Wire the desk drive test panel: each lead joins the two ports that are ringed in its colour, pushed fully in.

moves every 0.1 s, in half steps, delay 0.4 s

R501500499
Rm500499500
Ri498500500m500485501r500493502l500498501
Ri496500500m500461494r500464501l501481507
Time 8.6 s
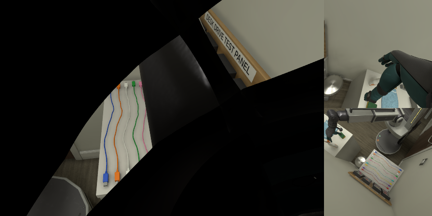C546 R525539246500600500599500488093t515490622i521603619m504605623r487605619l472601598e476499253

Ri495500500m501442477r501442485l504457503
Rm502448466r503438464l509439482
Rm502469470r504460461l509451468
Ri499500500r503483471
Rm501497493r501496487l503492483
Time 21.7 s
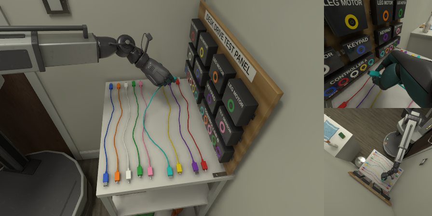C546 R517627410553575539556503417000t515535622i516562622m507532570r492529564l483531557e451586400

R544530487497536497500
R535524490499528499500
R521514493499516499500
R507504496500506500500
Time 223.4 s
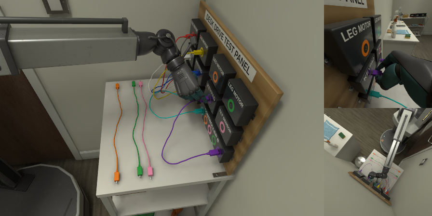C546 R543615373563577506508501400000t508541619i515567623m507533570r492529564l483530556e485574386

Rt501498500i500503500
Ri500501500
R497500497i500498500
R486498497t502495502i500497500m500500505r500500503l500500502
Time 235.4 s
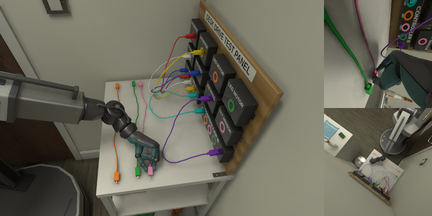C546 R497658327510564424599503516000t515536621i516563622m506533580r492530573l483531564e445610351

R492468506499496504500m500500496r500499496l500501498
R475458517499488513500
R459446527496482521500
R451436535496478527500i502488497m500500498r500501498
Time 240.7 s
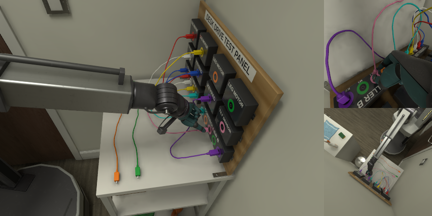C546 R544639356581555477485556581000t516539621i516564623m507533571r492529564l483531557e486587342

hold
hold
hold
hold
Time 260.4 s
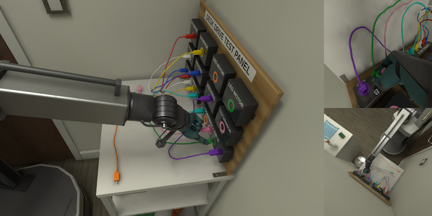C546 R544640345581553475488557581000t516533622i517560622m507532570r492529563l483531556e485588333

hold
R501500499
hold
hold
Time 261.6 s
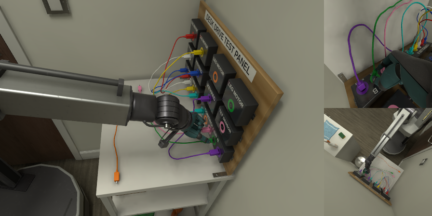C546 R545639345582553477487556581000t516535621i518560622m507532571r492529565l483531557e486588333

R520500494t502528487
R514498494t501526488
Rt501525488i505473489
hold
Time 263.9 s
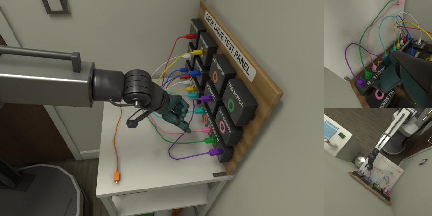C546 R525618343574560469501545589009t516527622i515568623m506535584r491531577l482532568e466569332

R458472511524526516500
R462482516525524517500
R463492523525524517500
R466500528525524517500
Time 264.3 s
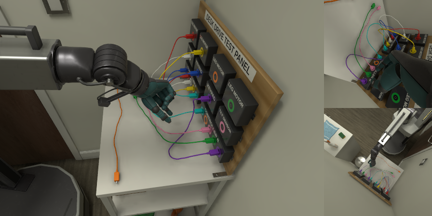C546 R510605343560571464517532593010t516527622i515568623m506536587r491531578l482532570e453556331

R468510533524524518500
R468518538525524520500
R468524544527524518500
R468528550525524517500
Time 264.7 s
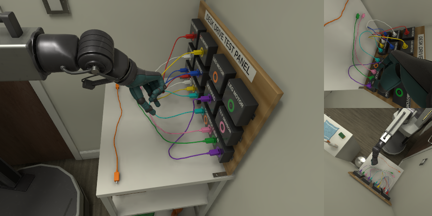C546 R501601346545584469531518593010t516527622i515568623m506536587r491531578l482532570e448551332

R469534554525524517500
R469538557527524518500
R468542558527524518500
R469542559525524517500
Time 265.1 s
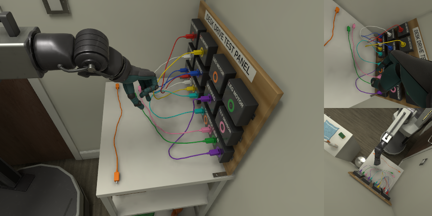C546 R493604355528593478546507588010t516527622i515568623m506536587r491531578l482532570e444553335

R470542561525524517500
R470542561525524517500
R472542559525524517500
R473544558527524518500
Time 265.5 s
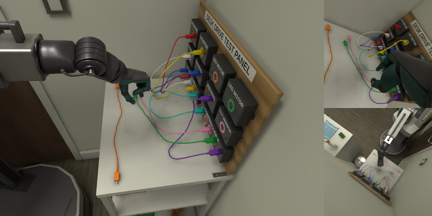C546 R485612368513599492561498579010t516527622i515568623m506536587r491531578l482532570e440560341

R479544558527524518500
R483542559525524517500
R487544558525524517500
R492546559525524517500
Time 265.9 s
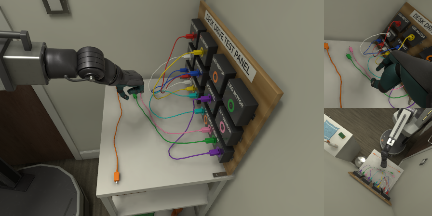C546 R478622382501600509575494566010t516527622i515568623m506536587r491531578l482532570e436568348

R497546559525524517500
R504546561525524517500
R511548562525524517500
R517550562525524517500
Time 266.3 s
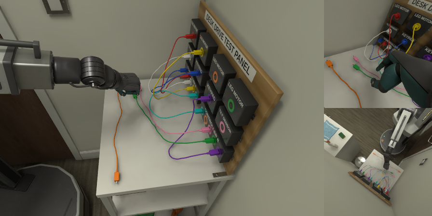C546 R474631395491596528586493550010t516527622i515568623m506536587r491531578l482532570e434578355

R524548561524524516500
R527546558523522514500
R527540549518518513500
R523532537516514510500
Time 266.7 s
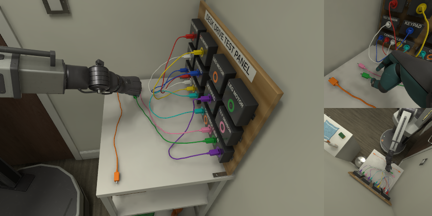C546 R474641410486587547594497533010t516527622i515568623m506536587r491531578l482532570e435590363

R516516518
hold
R500498497500502500500
hold
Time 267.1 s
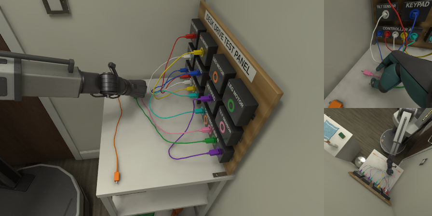C546 R478649421485578561598503519010t516527622i515568623m506536587r491531578l482532570e439602372

hold
R499504513
R497510525
R499516527
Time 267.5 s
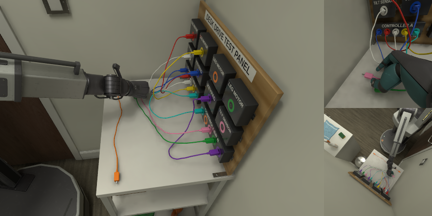C546 R480652425486574565599506514010t516527622i515568623m506536587r491531578l482532570e441605374

R499520521
R499520513
R500518506
hold
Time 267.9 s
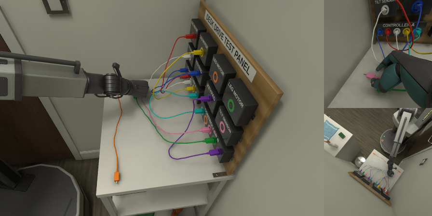C546 R480653428486575565599506514010t516527622i515568623m506536587r491531578l482532570e440605377

hold
hold
R501500499t500503500i500498500
Rt499506500i500495499
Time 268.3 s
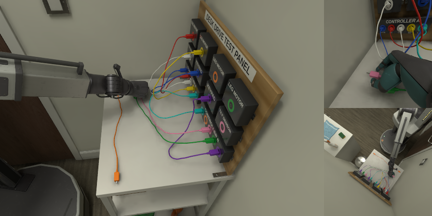C546 R480657431487575565599506514010t516527622i515568623m506536587r491531578l482532570e440609380

Rt500509500i501492499
Rt500501500i500499500
Rt501504498i501496499m500499498r500499497l500500499
Rt501508496i501490498m500498496r500499496l501499496
Rt501514495i502485496m500498496
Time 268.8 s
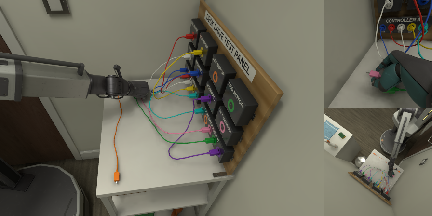C546 R480658431487575565599505514007t515530622i515566623m506536587r491531578l482532570e440610380

Rm500498496r500499496l502499496
Rt501513496m500498496r500499496l502500496
Rm500498496r500499496l501500496
Rm500499496r500499496l501499496
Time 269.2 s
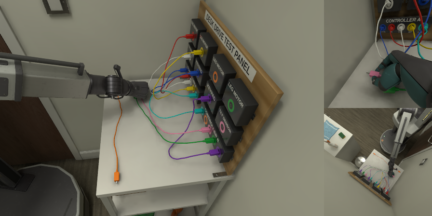C546 R480658431487575565599505514000t516534621i516562622m506535584r491531576l482532567e440610380

Rm500499496r500499496l500499496
Rm500499496r500499496
R501492499m500499496r500499496l500500498
R501480499m500499496r500500496l500501498
R496466487501500504500
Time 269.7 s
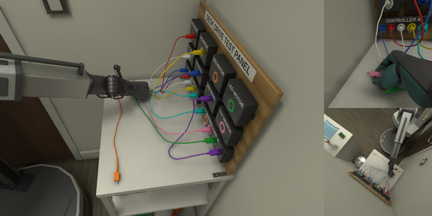C546 R480658431487575565599505514000t515534621i516561622m506533578r492529571l484531561e440610380

R486456466504504510500m500500497r500500496
R477446446506508514500
R472434435506510520500
R470426428506510523500m500501498r500501497
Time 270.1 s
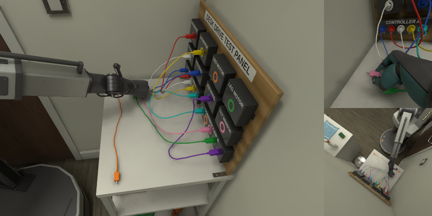C546 R480655431486575565599506514000t515534621i516561622m507532574r492528567l483531558e440608380

R470424425506512523500
R476422422506516523500
R480422421506518523500
R489426418504520521500
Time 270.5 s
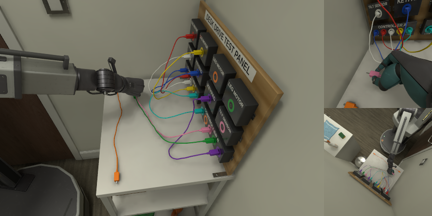C546 R475645422483571568598515510000t515534621i516561622m507532572r492528565l483531557e436597371

R498430414503524520500
R511434409503528520500
R521442405503530517500
R530452402500532514500
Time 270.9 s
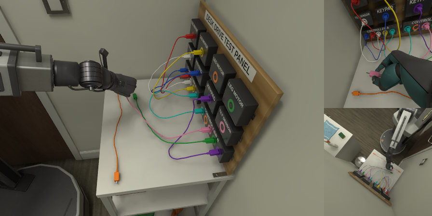C546 R469626404480564574595532498000t515534621i516561622m507533570r492529564l483531556e431582357

R537460401500532511500
R544468400500532511500
R548474401500532508500
R551480401500532508500
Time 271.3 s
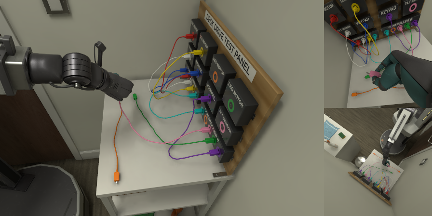C546 R472613386488561579588544480000t515534621i516561622m507533570r492529564l483531556e428569344

R554482401500532506500
R558486405500534506500
R564488411499536504500
R572488422499538504500
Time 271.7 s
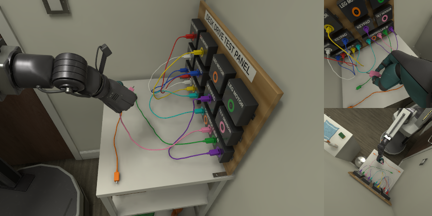C546 R481607365501560580577550461000t515534621i516561622m507533570r492529564l483531556e431562332

R576488438500540503500
R579490457500540503500
R585494474500540503500
R589500487500540503500
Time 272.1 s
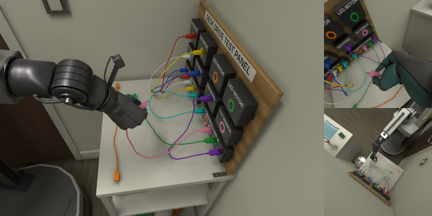C546 R493604346518561577563553444000t515534621i516561622m507533570r492529564l483531556e438558322

R593508497500540503500
R598520501500538503500
R598532504500538503500
R589540504500534503500
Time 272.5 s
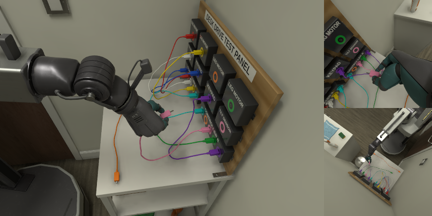C546 R510602338537561570543555429000t515535621i516561622m507533570r492529564l483531556e450556321

R575544504499528501500
R558542501499520501500
R540536500501516501500
R524524499501510501500
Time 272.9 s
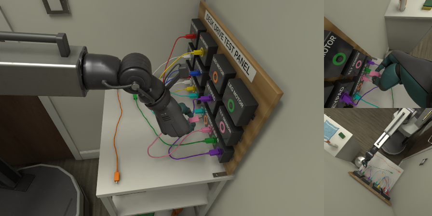C546 R528606338552562559524556420000t515534621i516561622m507533570r492529564l483531556e468559328

R510512499
hold
hold
hold
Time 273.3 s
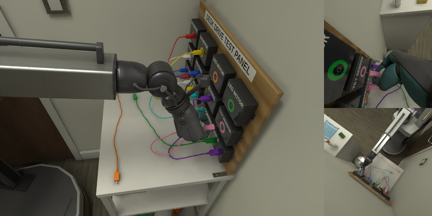C546 R542615339560563549509556418000t515534621i516561622m507533570r492529564l483531556e481566334

hold
hold
R510498499499500501500
R517496500500498503500
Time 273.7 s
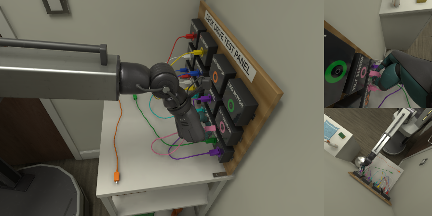C546 R542616339560563549508556417000t515534621i516561622m507533570r492529564l483531556e482567335

R518498501500498503500
R514498500
hold
R504500499t503513496
hold
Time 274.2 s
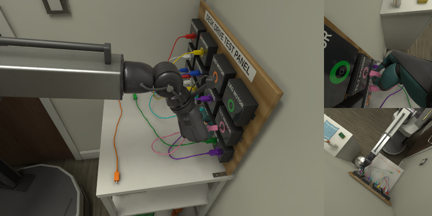C546 R544616339559564549508556417000t515534621i516561622m507533570r492529564l483531556e484567335

hold
hold
R507498499500502506500t504516494i503482495r500500499
R510498501500502508500t506528486i506470488m500500502l501500502
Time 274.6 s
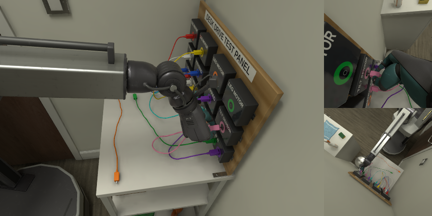C546 R545616339559565549508556417000t514535621i516562622m507533570r492529564l483531556e486566335

R513498501499502507500t507535480i508462481m500500501
R514500503t508535479i508462481l501500501
R516500504t508537479i508460479m500500499
R513500504
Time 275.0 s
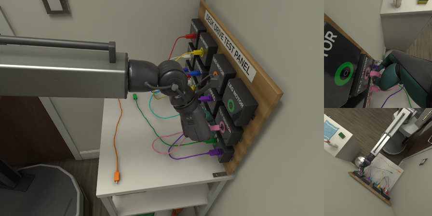C546 R545616339558565549507556417000t514535621i516562622m507533570r492529564l483531556e487566335

R514500506t509536479i508461480
R516502507t509534481i507464482
R517502508t509532483i507466484
R520502508t509530484i507467485
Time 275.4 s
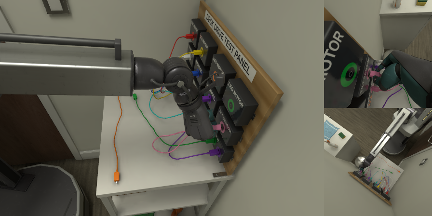C546 R547615339556568547504555417000t514536621i516561622m507533571r492529564l483531557e490565336

R520502508t507531484i507465484
R516502507t507533481i508462481
Rt508534480i508460480
Rt508535479i508459479
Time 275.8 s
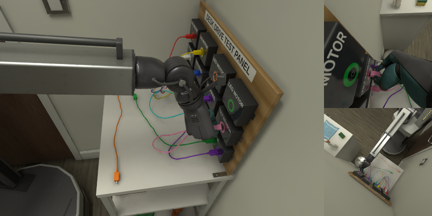C546 R548615339556568547504555417000t513537620i516562622m507533571r492529564l483531557e491565336

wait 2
R506502500t506527486i506467487
R503504497t502510496i502488497r500500499
R501504496t499500500i500501500r500500501l500500501
Rt500500499r499500500l499500500
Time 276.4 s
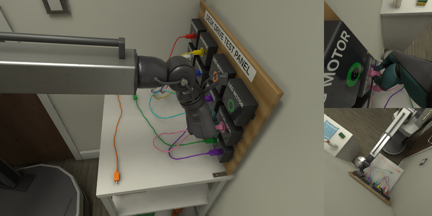C546 R549615340556568547503555417000t512538620i516563622m507533571r492529564l483531557e492565337

R500500497t500500499i500501500r500500499l500500499
R494496494i500501500r500500499l501500500
R483488489t500499500i500503501l501500500
R470480484500498500500t500495500i499505501m500500503r500500502l500500502
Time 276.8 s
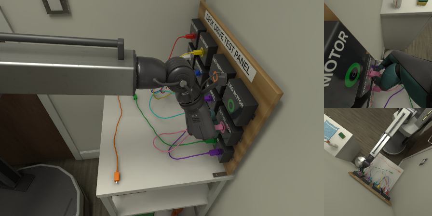C546 R548615340556568547504555417000t512535621i516563622m507533570r493529565l483531557e491565336

R460464489492492500500t501493501m500502505r499501507l500500506
R452450497483484500500t502494501m500502510r499501506l500499508
R445438504477478500500t502497501i500499500m500501506l500500506
R441434509473474501500m500502509r500501503l500500506
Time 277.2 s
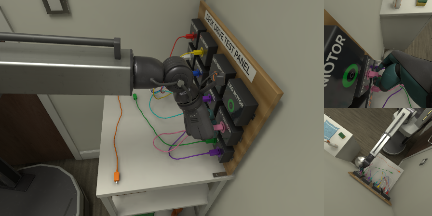C546 R547614339556568548504555417000t512534620i516565622m507533570r493529564l483531556e490564335

R439434510472472503500m500501506r500501503
R442438510472474503500t501500500m500501506r500501503l500500504
R445442510473474504500m499501504r499501503l500501502
R448448510472474506500r499501503l500501502
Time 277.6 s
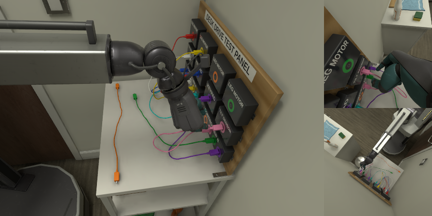C546 R535603338550574545515544412009t514527622i515568623m507534579r492530571l483530563e479556336

R452452509473474507500m500501501l500501502
R455458509473474510500l500501502
R459466507473474510500r500500501l500501502
R463476506473474510500l500501502
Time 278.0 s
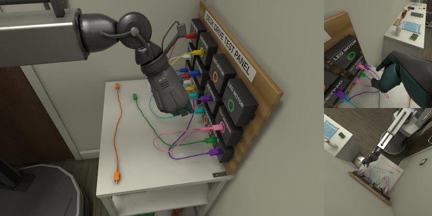C546 R522590340540583538532526409009t515527622i515568623m506536586r491531576l482531567e467545340

R465488504473474513500
R466498500473476513500
R469510497473476513500
R470522496473476513500
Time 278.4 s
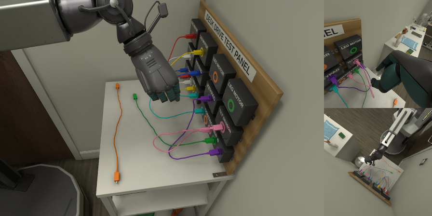C546 R513583342530591528546512412010t515527622i515568623m506536587r491532578l482532569e458537345

R470536493473474513500
R472546492473474513500
R473552490473476513500
R472558489475476514500
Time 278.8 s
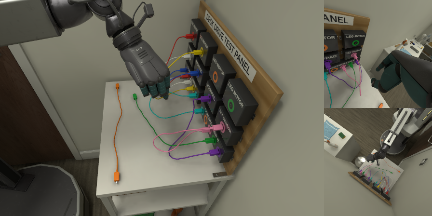C546 R506582342518597513561500421010t515527622i515568623m507536587r491532579l482532570e453536348

R469562489475476514500
R469564489473476513500
R469566489473476513500
R467568487473476513500
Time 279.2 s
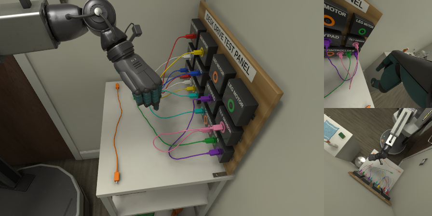C546 R498593340507600494577491436010t515527622i515568623m507536587r491532579l482532570e448544350

R467570487473476513500
R466570489473476513500
R466570489473476513500
R466572486473474513500
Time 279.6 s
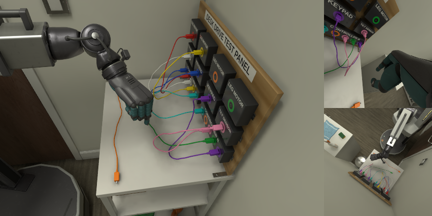C546 R492605337501597477586488451010t515527622i515568623m507536587r491532579l482532570e442556351

R466574486473474513500
R465574487473476513500
R466572489473476513500
R467572487473476513500
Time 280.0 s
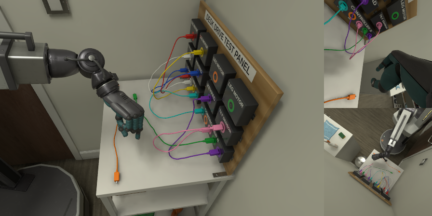C546 R484620335498591458595488470010t515527622i515568623m507536587r491532579l482532570e435570352

R467572487475476511500
R467572487475476511500
R472562489479478510500
R477550489482484507500
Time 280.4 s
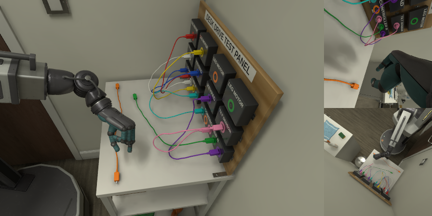C546 R476637331500578438600494493010t515527622i515568623m507536587r491532579l482532570e427585352

R487528493490490504500
R496510496
hold
hold
